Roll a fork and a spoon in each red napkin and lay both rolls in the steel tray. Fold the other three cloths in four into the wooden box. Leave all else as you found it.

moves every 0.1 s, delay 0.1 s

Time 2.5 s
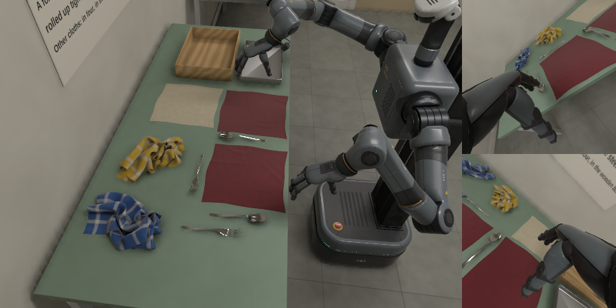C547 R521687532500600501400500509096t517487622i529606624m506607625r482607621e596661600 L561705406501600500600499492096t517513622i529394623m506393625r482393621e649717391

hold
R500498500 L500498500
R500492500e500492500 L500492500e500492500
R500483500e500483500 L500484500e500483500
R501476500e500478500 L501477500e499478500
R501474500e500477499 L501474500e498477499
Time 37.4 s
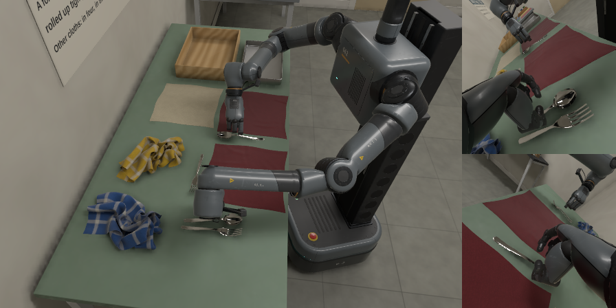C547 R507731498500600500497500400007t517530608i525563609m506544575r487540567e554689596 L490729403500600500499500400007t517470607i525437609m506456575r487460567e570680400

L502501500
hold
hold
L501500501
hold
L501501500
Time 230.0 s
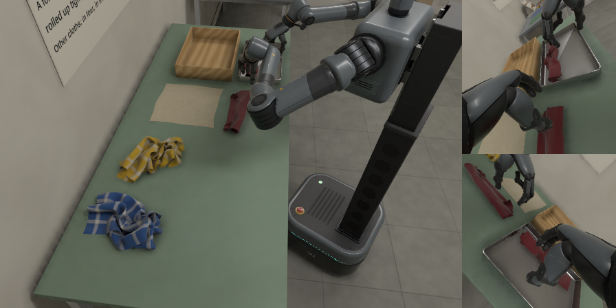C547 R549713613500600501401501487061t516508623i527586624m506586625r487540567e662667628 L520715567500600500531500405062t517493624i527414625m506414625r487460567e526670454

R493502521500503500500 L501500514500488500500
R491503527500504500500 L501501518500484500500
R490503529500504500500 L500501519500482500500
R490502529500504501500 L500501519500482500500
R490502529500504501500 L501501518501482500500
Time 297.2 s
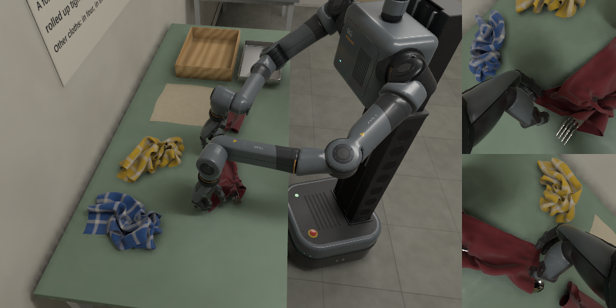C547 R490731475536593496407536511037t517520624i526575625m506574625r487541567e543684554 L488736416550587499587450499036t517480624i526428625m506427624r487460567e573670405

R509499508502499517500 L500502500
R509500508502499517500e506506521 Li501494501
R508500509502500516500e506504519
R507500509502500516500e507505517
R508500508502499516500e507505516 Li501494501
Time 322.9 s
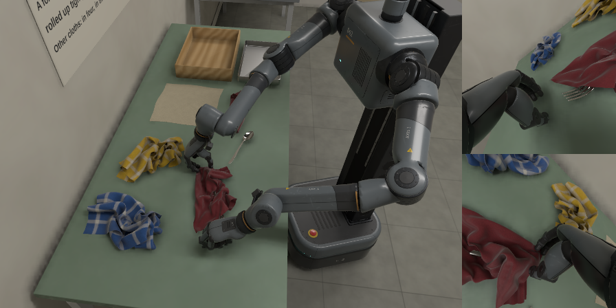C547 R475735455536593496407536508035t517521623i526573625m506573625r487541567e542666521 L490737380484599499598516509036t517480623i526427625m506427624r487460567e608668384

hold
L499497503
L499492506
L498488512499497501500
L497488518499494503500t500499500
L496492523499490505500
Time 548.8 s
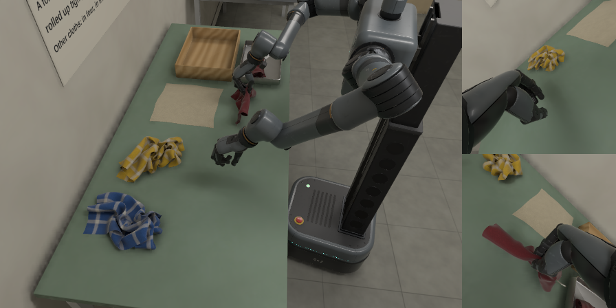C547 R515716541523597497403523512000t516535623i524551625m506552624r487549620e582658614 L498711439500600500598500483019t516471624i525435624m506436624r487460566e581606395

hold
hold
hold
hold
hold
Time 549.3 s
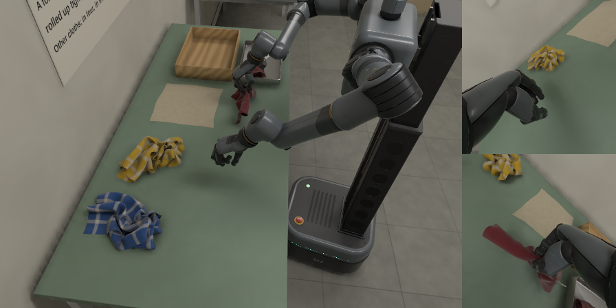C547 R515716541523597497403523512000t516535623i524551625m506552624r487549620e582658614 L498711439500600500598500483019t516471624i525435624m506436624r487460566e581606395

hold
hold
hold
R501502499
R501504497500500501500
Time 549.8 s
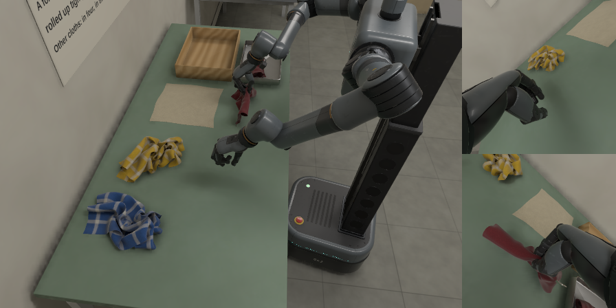C547 R515716541523597497403523512000t516535623i524551625m506552624r487549620e582658614 L498711439500600500598500483019t516471624i525435624m506436624r487460566e581606395

R502507494
R502509493500500501500
R503510492500500501500
R502510492500500502500
R502510492
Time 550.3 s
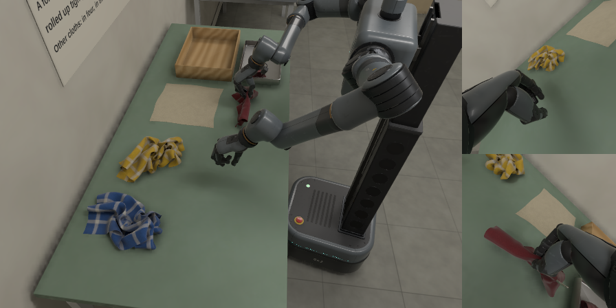C547 R516720538521598497403521512000t516535623i524551625m506552624r487548620e582660612 L498711439500600500598500483019t516471624i525435624m506436624r487460566e581606395

R503510492500500501500
R503510492500500502500
R503510492500500502500
R503510492500500502500
R503509492500500502500
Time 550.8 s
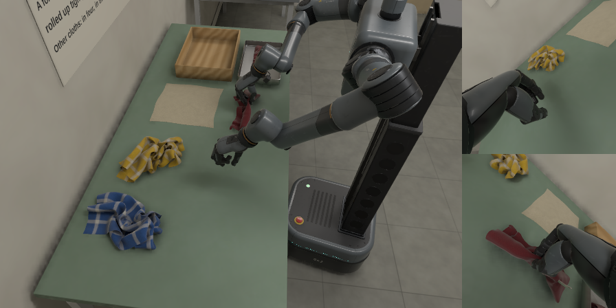C547 R518725534518598498402518512000t516535623i524551625m506552624r487548620e581664610 L498711439500600500598500483019t516471624i525435624m506436624r487460566e581606395

R503509492500500502500e498503495
R504510491500500502500
R503509491500500502500
R504510492500500502500
R503509492501500503500
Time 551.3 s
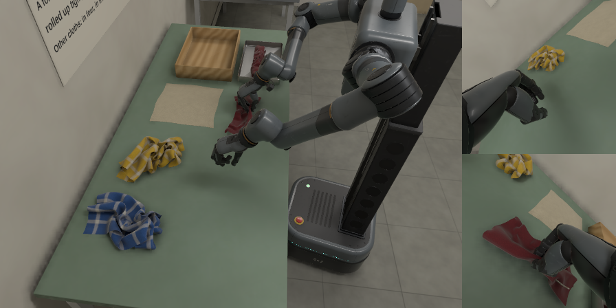C547 R519731529514599498402514512000t516535623i524551625m506552624r487548620e581668606 L498711438500600500599500483019t516471624i525435624m506436624r487460566e581606395

R503508491501500504500
R503507492500500504500t501510497r500501500
R502505495t501507498i500495498m500498499r500501501
R501503497500500501500t501506499m500499500r500501501
hold
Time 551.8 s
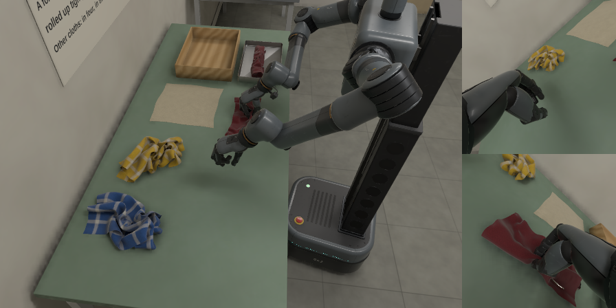C547 R520735525509600498401509512000t516535623i524551625m506552624r487549621e581671604 L498710439500600500598500483019t516471624i525435624m506436624r487460566e581606395

hold
Rm500498499
hold
Rt501504498i500498499m500500499r500502500
Rt501497500i501507501m500508500r499508500
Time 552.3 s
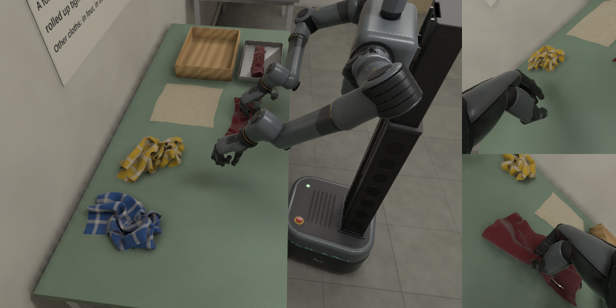C547 R521735525509600499401509512000t516535624i524551625m506553625r487550621e581671604 L498711439500600500598500483019t516471624i525435624m506436624r487460566e581606395

Rt500491500i501510500m500512500r498518500
Rt500489500i502517500m500513500r499515500
Ri501514500m500510500
Rt500496500i501509500m500506500r500505500
hold
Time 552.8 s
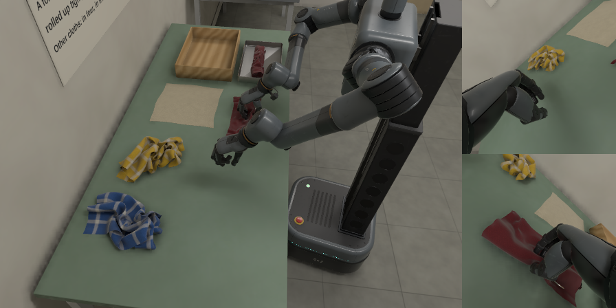C547 R521735525509600499401509512027t517525623i525568625m506568624r486567621e581671604 L498711439500600500598500483019t516471624i525435624m506436624r487460566e581606395

hold
Rr500501500
hold
hold
hold
R500501500
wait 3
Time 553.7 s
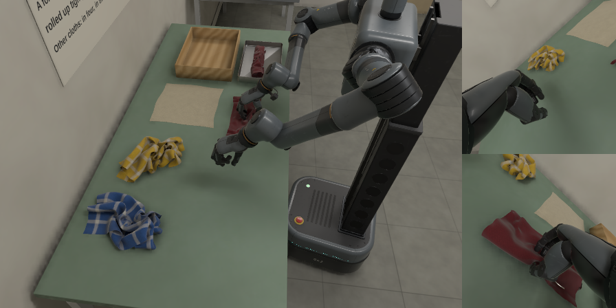C547 R520736525509600499401509512030t516524623i526570625m506570625r485570621e581671604 L498711439500600500598500483019t516471624i525435624m506436624r487460566e581606395

hold
hold
R500501501
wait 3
R501496500
R501491500500499501500
R500486500
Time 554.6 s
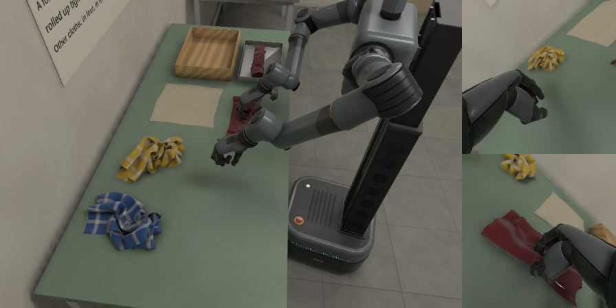C547 R521735525509600499401509512030t516524623i526570625m506570625r485570621e581671604 L498711439500600500598500483019t516471624i525435624m506436624r487460566e581606395

R500484500501499501500
R500482499501498502500
R500483500e497490504
R501486500500499501500
R500490500
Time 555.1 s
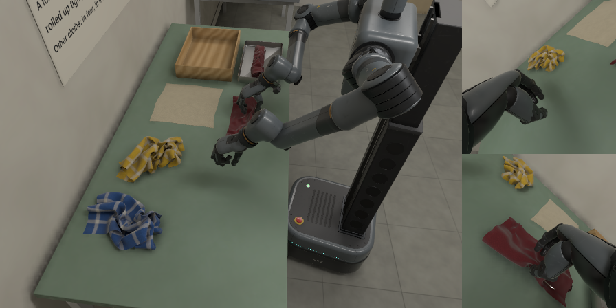C547 R520726525506600500401506509030t516524623i526570625m506570625r485570621e580667606 L498711438500600500598500483019t516471624i525435624m506436624r487460566e581606395

R500494500
R500498500
hold
hold
Rt500499500i500502500
Rt500491502i501510502m500506501r500495498
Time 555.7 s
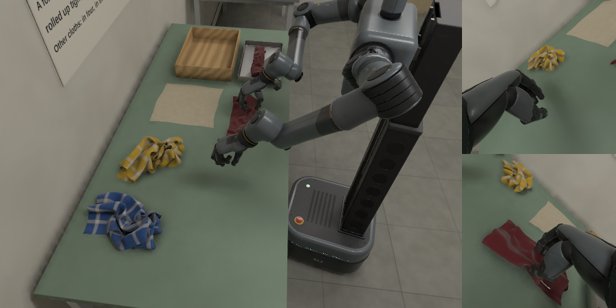C547 R521724525505600500401506509030t516524623i526571625m506570625r485570621e580667606 L498711439500600500598500483019t516471624i525435624m506436624r487460566e581606395

Rt500479502i502521502m500518502r502479485
Rt501472499i503530498m500529501r502473468
Rt501474496m500529499r501478456
Ri501514497m500519498r500493466
Rr500498483
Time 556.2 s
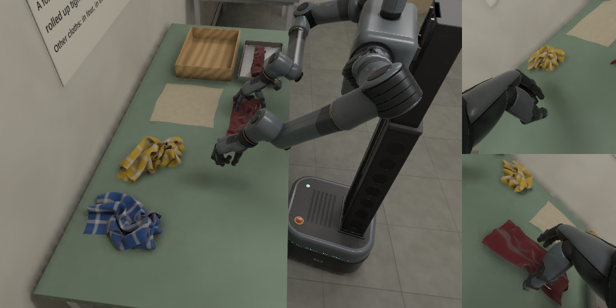C547 R521724525506600500401506509096t517490622i529604624m506604625r487540575e580667606 L498711439500600500598500483019t516471624i525435624m506436624r487460566e581606395

Rr500499494
Rr500500496
Rt500499500
hold
R500500501500499500500t500511502i499492501m500497500
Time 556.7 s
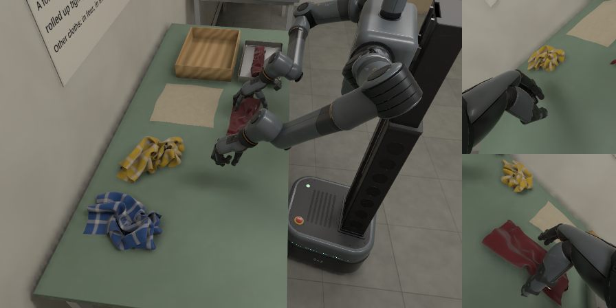C547 R521724525506600500401506509096t517487622i529606623m506607625r487540567e580667606 L498711439500600500598500483019t516471624i525435624m506436624r487460566e581606395

R501499503500496501500t500517502i499487501m500491500
R502498506500493501500t500517502i499486501m500488500
R502498510500489501500t500513500i499487500m500488500
R502498513499486501500t500513500i499488500m500488500
R503498514499484501500t500514500i499488500m500488500
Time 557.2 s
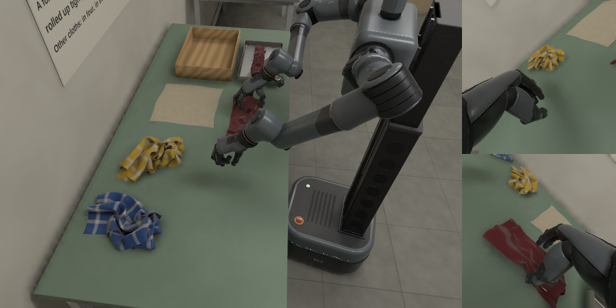C547 R521723529504600500400504493061t517510624i527585625m506591625r487540567e584663612 L498711438500600500598500483019t516471624i525435624m506436624r487460566e581606395

R503498513500484501500t500514500i499488500m500488500
R503497513500485501500t500511500i499488500m500488500
R503497513499485501500t500509500i499488500m500488500e512482516
R503498514499484501500t500509500i499489500m500488500e512481515
R502497514500484501500t500503500i499494500m500487500
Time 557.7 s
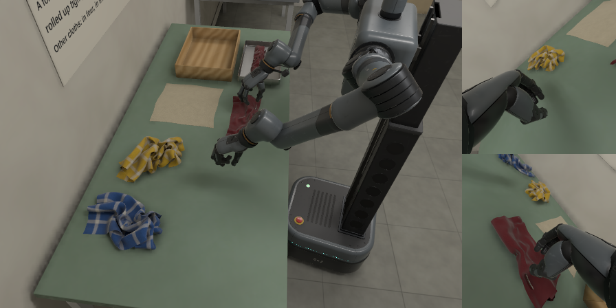C547 R523722536502600500407502463025t517527624i525566625m506571625r487540567e591655621 L498711439500600500598500483019t516471624i525435624m506436624r487460566e581606395

R502498513500485501500t500503500i500496500m500494500
R503498513499485500500t500500499i500499500
R503498513499484500500t500505499i500497499m500499499r500500499
R502498513500484501500t499502500i500499500m500497500r500499500
R503500513500485500500t500503499i500498499m500498499r500500499
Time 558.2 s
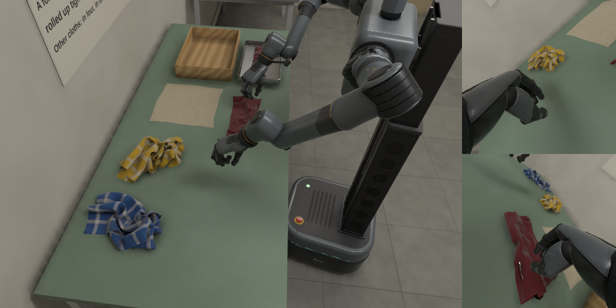C547 R524721542500600500420500440015t517531623i525562624m506564624r487540566e595648626 L498711439500600500598500483019t516471624i525435624m506436624r487460566e581606395

R503501512500485500500t500507498i500496499m500496499r500500497
R502502512500484500500t500499500i500501500m500499500r500500501
R502503512500484500500m500500501
R502503512500485500500r500500502
R502503512500485499500
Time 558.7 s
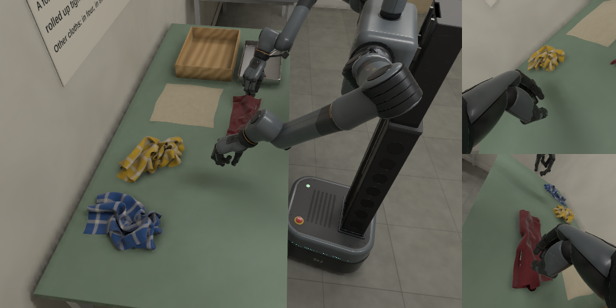C547 R525722550500600499443499418013t517532623i525562624m506562625r487540567e595635627 L498711439500600500598500483019t516471624i525435624m506436624r487460566e581606395

R502503512500484499500e491482494
R502503511500484500500
R503503511501484500500
R503503512501484500500
R503503512500484499500
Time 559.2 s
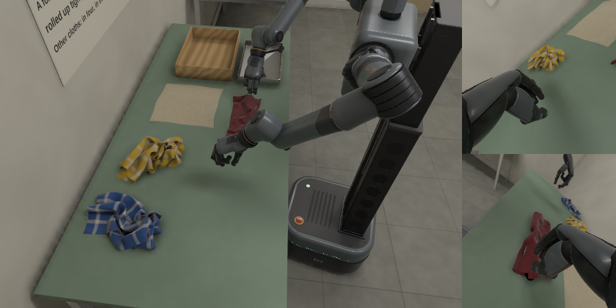C547 R526724556499600500469500405014t517531623i525562624m506562625r487540567e594632626 L498711438500600500599500483019t516471624i525435624m506436624r487460566e581606395

R503503510500485499500
R502502508500488500500
R501502506500491500500
R501501503
hold
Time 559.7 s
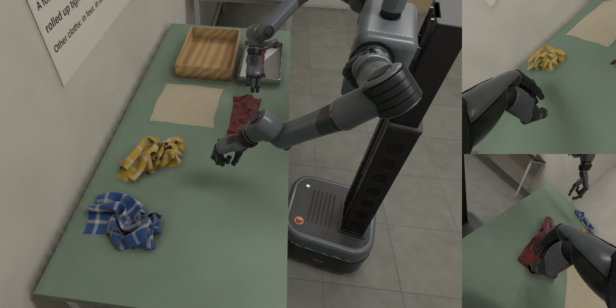C547 R527725560500600500488500401014t517531623i525562624m506562625r487540567e594637626 L498711439500600500598500483019t516471624i525435624m506436624r487460566e581606395

hold
R500501499498501502500t500502500i500498500m500497499
R501503497496502505500i500499500m500498499
R503505496493504508500t501505499i500498500m500497499r500500498e512503506
R503507495491506510500t500503500i500497500m500498500r500500499
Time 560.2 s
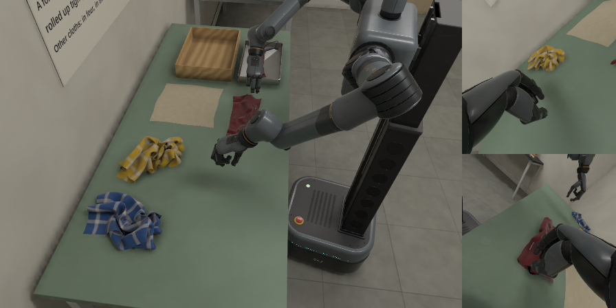C547 R527726559493600494485493401010t517534623i525561624m506559624r487540566e597638628 L498711438500600500598500483019t516471624i525435624m506436624r487460566e581606395

R503508493490506511500t500502500i500499500m500499500
R503508493491505510500t500499501i500499500m500500501r500500501
R502508495492505509500t500501500i500499500m500499500
R502509496494504507500t500506498i500496499m500497499r500500499
R501510498496502504500t499500500i500499500m500500501r500500501
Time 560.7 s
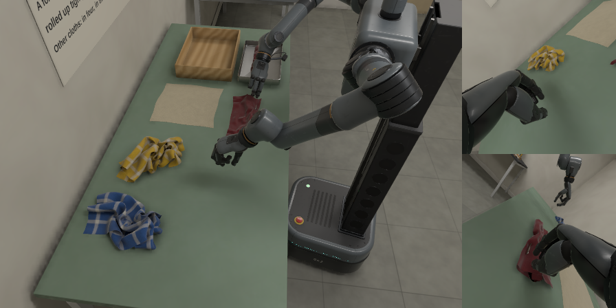C547 R528731555475595481479475406004t517537623i524558624m506557624r487540566e605645631 L498710439500600500598500483019t516471624i525435624m506436624r487460566e581606395

R501510499t500498501m500501501
R500508500r500500501
R500506500
Ri500501500
hold
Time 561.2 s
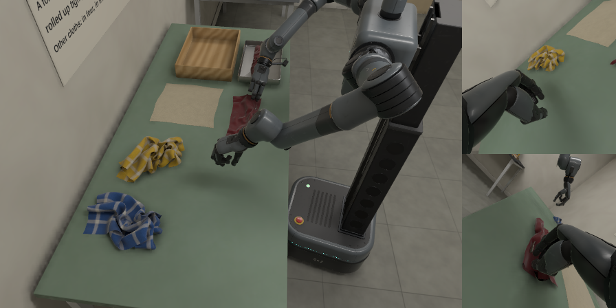C547 R528734555474594479479473406006t517535624i524558624m506558625r487540567e605648630 L498711439500600500598500483019t516471624i525435624m506436624r487460566e581606395

hold
R500500500
hold
R499503500501501500500
R499506499
R500505499
hold
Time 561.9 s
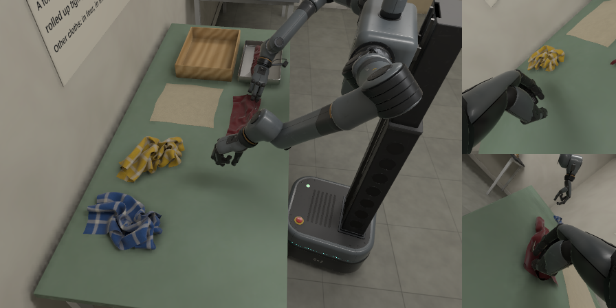C547 R528736555474594480478474406007t517535624i525559624m506558625r487540567e605649630 L498710439500600500598500483019t516471624i525435624m506436624r487460566e581606395

hold
hold
R500502500
R500504500
R500504500
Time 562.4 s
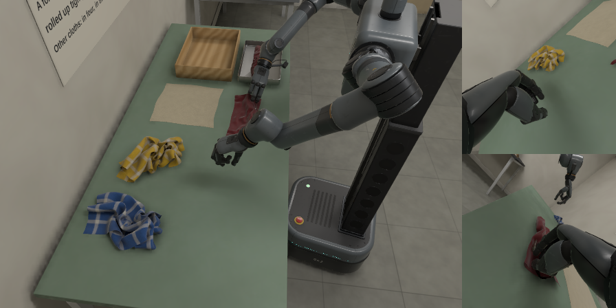C547 R528737555474594480478474406007t517535624i525559624m506558625r487540567e604649630 L498710439500600500598500483019t516471624i525435624m506436624r487460566e581606395

hold
Rt500499500
hold
R500502499501500499500t500496500i500503500m500503499
R500502498503500499500t500488500i501508500m500509499
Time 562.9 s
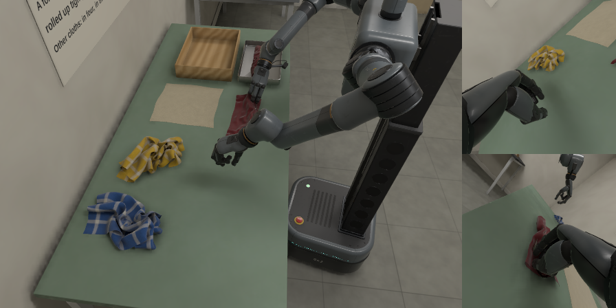C547 R528737555474594480478474406005t517537623i525559624m506558625r487540567e605649630 L498710439500600500598500483019t516471624i525435624m506436624r487460566e581606395

R499501496504500499500t500482500i501512500m500512500
R499501496504500499500t500481500e485483496
R500502496504500499500t500483501m500507501e485485495
R500502497504500498500t501486501m500506501e487487495
R500502497503499498500m500507501
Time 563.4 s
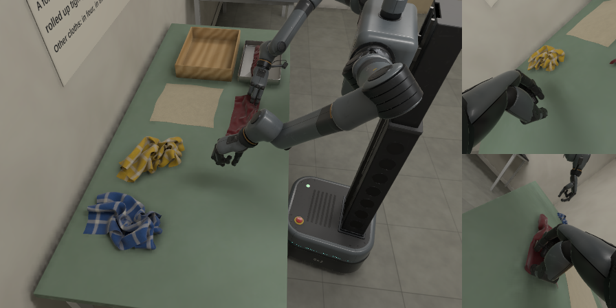C547 R528737553475596487478481404030t516522622i526570624m506568624r487540567e597641628 L498710438500600500598500483019t516471624i525435624m506436624r487460566e581606395

R500503496502499499500t501492501
R500503497502500499500t501496501m500503501
Rt501498501m500501501
R501503499t501500501
R501503499500500500500t501502501
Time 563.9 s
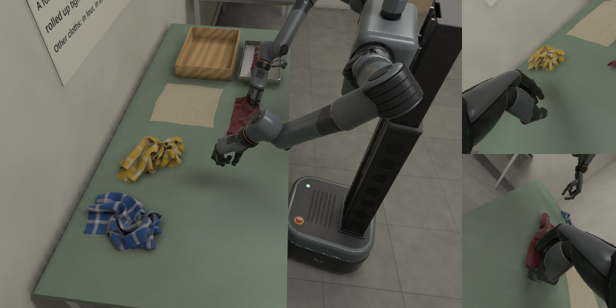C547 R527736552477597491478485404040t517515623i526571624m506573625r487540567e594638626 L498710438500600500599500483019t516471624i525435624m506436624r487460566e581606395

Rt501503501m500499500
Rt501504501
Rt501505500m500499500
Rt501506500m500499500
Rt501507500m500499500
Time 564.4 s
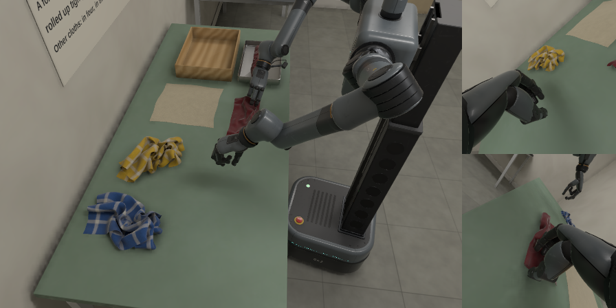C547 R527736552476597491478486403038t517517624i526571624m506572625r487540567e593637626 L498710439500600500598500483019t516471624i525435624m506436624r487460566e581606395

Rt501507500m500499500
R501500499m500499500
R501496499t501505499
R500492500t500502499
R500491501t500499500
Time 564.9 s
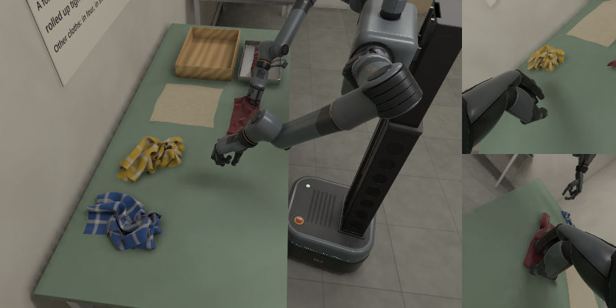C547 R527736552477597491478486404030t517525624i526571624m506571625r487540567e594637626 L498711439500600500598500483019t516471624i525435624m506436624r487460566e581606395

R501494501t499497500e500494500
Re498496499
hold
hold
R500500500500501500500t500503500i500498500m500497500
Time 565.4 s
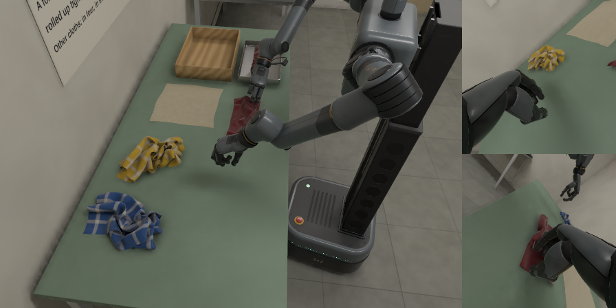C547 R527733552477597491478485404031t517523624i526571624m506571625r487540567e594635626 L498711438500600500599500483019t516471624i525435624m506436624r487460566e581606395

R500500500500503501500t500509500i499493500m500491500e498494499
R499501501500504502500t500512500i499489500m500489500e502500501 Le500499500
R501501499499504502500t500505500i499490500m500494500e509511506
R503500496498504502500t500504500i500496500m500496500
R503500497498505502500t500502499m500498499
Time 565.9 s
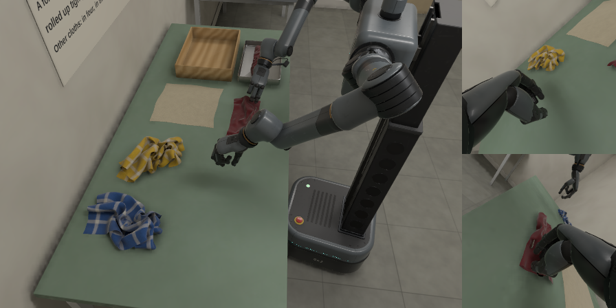C547 R527734552474596492473485405012t517532624i525561625m506561625r487540567e595636627 L498711438500600500599500483019t516471624i525435624m506436624r487460566e581606395

R502500500499506503500t501507498i500499499m500496498r500500498
R501501500499505503500t500501500i500499500m500499500r500500499
R500501500499504502500t500503500i500498500m500498500r500500499
R500500499499503502500t501506498i500496499m500497499r500500497
Rt500499500i500499500m500501500r500500501
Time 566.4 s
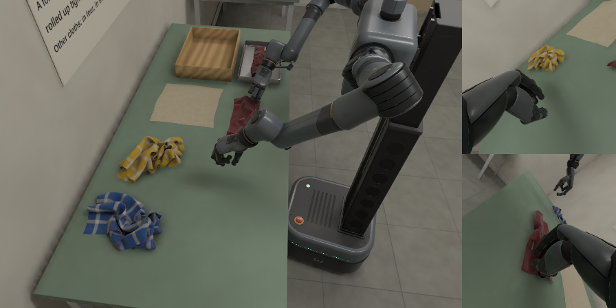C547 R528734551470595492465481408004t517537623i525558624m506557624r487540566e608652631 L498710439500600500598500483019t516471624i525435624m506436624r487460566e581606395

Ri500501501
Rt499495502i500502501
hold
R500501500
R500502500
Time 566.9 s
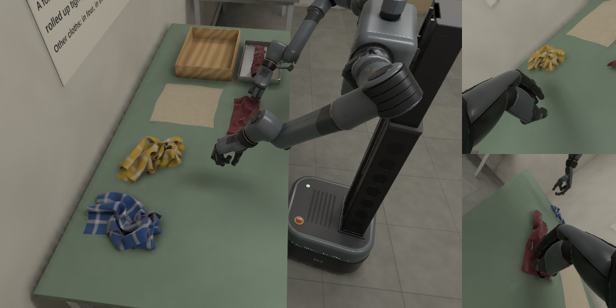C547 R528734551469595492465481408007t517535624i525559625m506558624r487540567e609652631 L498711439500600500598500483019t516471624i525435624m506436624r487460566e581606395

R500504500
R500505500
R500505500
hold
hold
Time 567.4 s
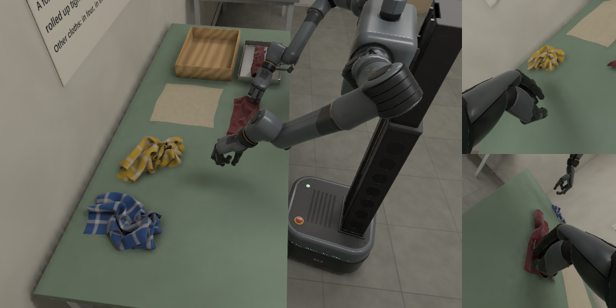C547 R528736551469595492465481408007t517535624i525559625m506558624r487540567e608654630 L498711439500600500598500483019t516471624i525435624m506436624r487460566e581606395

hold
R500503500
R500505500
R500505500
R501505500
Rt501500500
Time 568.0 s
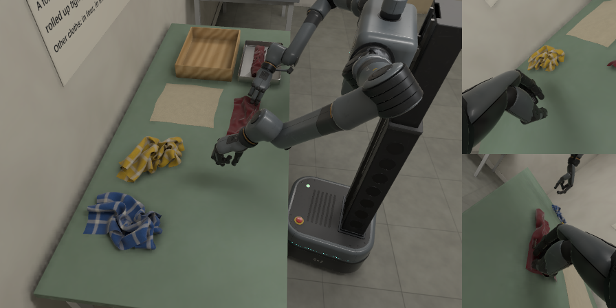C547 R528737551469595492465480408007t516535624i525559625m506558624r487540567e608655630 L498710439500600500598500483019t516471624i525435624m506436624r487460566e581606395

R500505500
R499505500500500499500
Rt502499500
Rm500500501
hold
